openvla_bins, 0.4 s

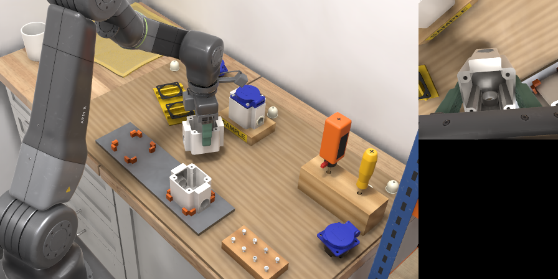R -15 -22 1366, -1 74 67, 21 65 -73, 68. Base. Camera 991, 1 -74 -67

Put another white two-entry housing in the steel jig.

72 116 121 128 192 185 135 128 128 128
